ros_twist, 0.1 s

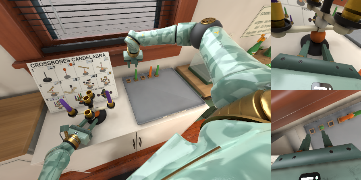R 630 -377 162, 33 -17 -93, -48 -88 0, 38. L 499 -1 27, 57 -76 -30, -80 -60 0, 41. Base. Head -37 48. Camera 153 -47 551, 54 -40 -74, -60 -80 0

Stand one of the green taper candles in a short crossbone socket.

right_twist: {linear: {x: 0.021, y: -0.089, z: -0.063}, angular: {x: 0.00, y: 0.00, z: 0.00}}
right_gripper: {position: 0.038}
left_twist: {linear: {x: 0.000, y: 0.000, z: 0.000}, angular: {x: 0.00, y: 0.00, z: 0.00}}
left_gripper: {position: 0.040}
cmd_vel: {linear: {x: 0.000, y: 0.000}, angular: {z: 0.00}}
head: {pan: 0.00, tilt: 0.00}
